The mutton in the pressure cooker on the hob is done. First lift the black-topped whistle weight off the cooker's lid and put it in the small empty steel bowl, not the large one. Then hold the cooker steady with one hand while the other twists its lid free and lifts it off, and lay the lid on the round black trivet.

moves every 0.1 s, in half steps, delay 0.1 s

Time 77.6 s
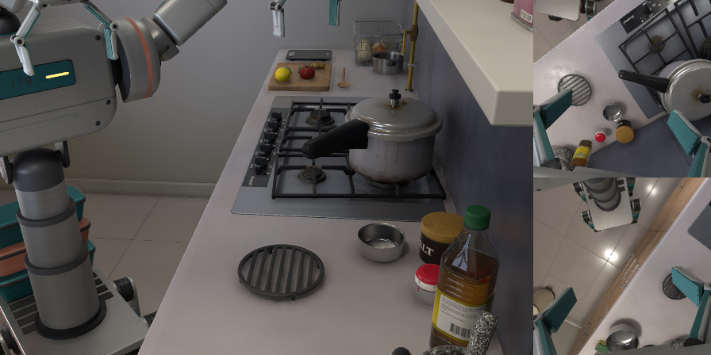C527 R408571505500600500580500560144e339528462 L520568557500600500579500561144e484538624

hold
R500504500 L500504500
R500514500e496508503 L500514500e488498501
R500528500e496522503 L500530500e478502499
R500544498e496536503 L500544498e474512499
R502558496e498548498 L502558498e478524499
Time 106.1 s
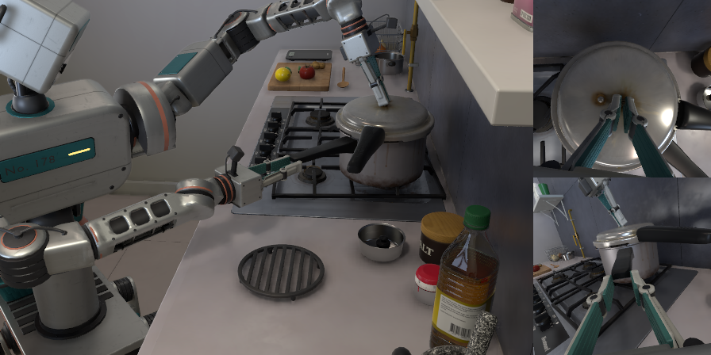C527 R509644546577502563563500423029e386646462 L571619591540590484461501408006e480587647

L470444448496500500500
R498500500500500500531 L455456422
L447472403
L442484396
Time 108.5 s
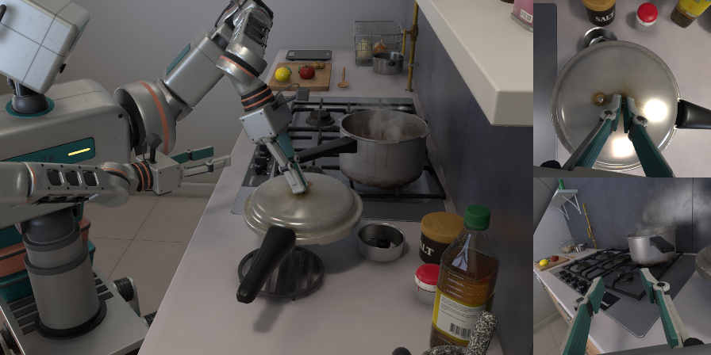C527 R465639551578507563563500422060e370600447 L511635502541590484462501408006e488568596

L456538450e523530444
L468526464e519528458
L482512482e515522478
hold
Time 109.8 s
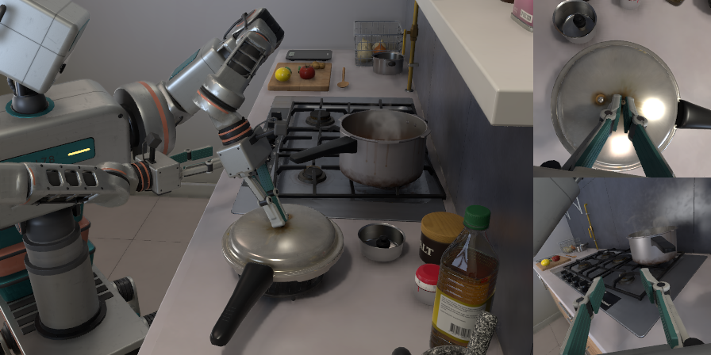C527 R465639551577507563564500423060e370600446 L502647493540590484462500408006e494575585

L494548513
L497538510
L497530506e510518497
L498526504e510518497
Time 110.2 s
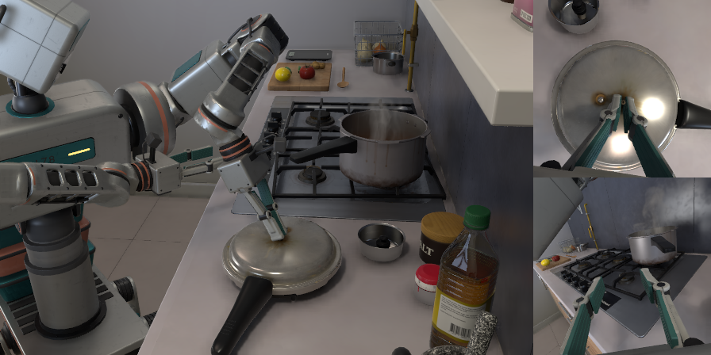C527 R465639551577507563564500423060e370600446 L501657495541590484462501408006e496578585

L498522502e510518497
R500500500 L500514502
L500512502502500500517
hold
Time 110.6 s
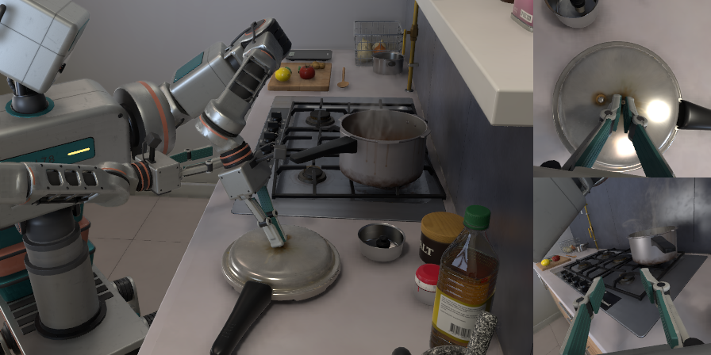C527 R465639551577507563564500423060e370600446 L501661495540590482462499408006e498581585

hold
L500506500
hold
hold
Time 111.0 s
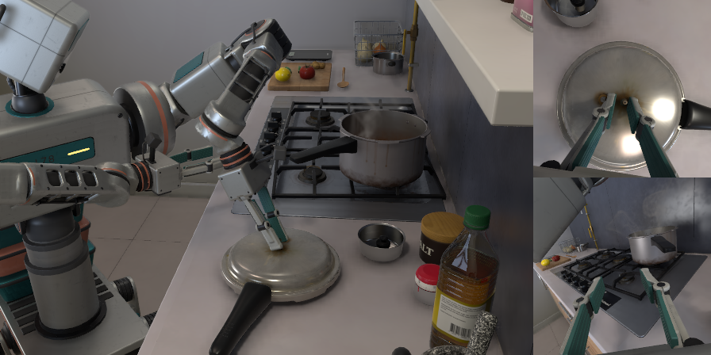C527 R465639551577507563564500423060e370600446 L501661495540590483462499408023e498581585

hold
hold
L496490501
L491474505502500498534
L485450506
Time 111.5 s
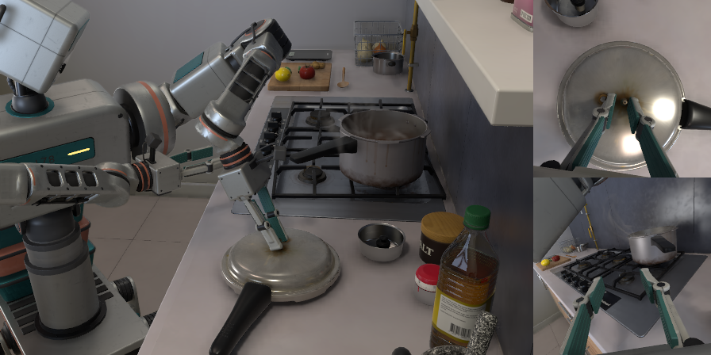C527 R465639551577507563564500423060e370600446 L501661495540590483462500408023e498581585

L479428509
L479406509500500500500
L479392507e469458522
L481382508e467458522
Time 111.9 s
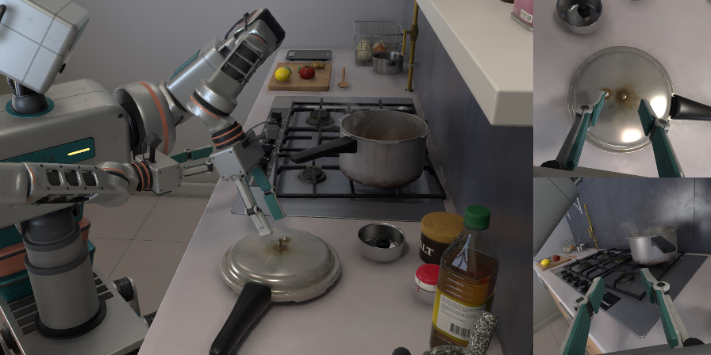C527 R465639551577507563564500423060e370600446 L497648497541590483461500408057e494576587

L481386508
L485404506
L489432505
L494462501
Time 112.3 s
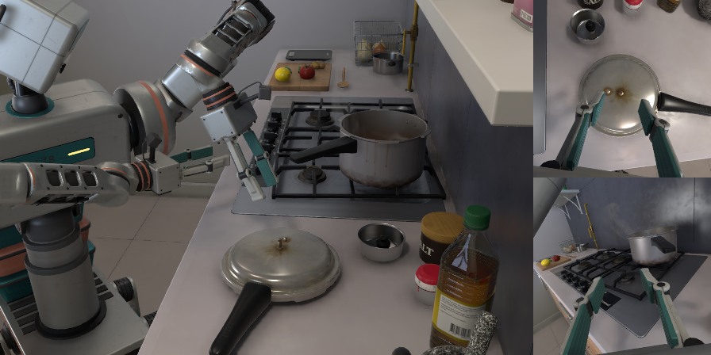C527 R465639551577507563564500423060e370600446 L494629498540590483461500408057e488568591

hold
hold
hold
hold
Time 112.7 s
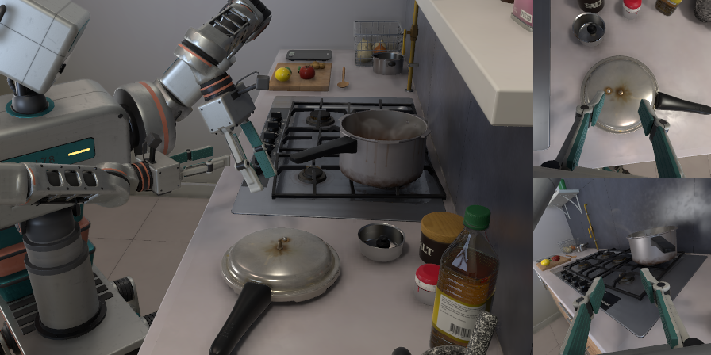C527 R465639551577507563564500423060e370600446 L494626498540590483461500408057e486566591

hold
hold
hold
hold
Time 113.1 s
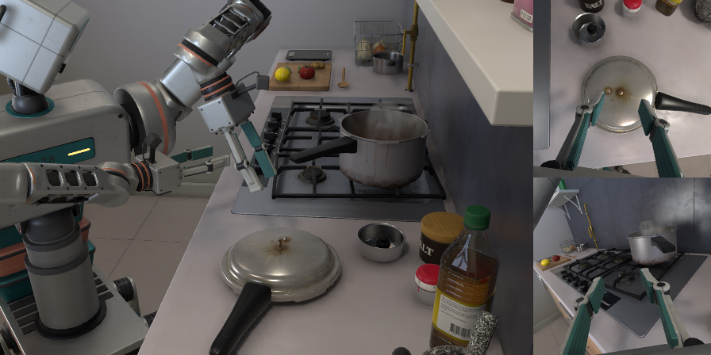C527 R465639551577507563564500423060e370600446 L494626498540590483461500408057e486566591

hold
hold
hold
hold
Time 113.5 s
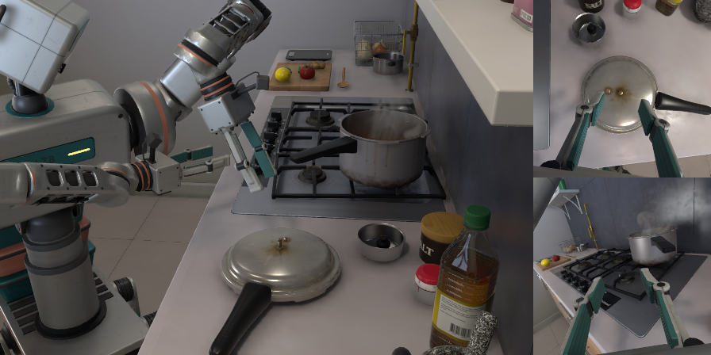C527 R465639551577507563564500423060e370600446 L494626498540590483461500408057e486566591

done
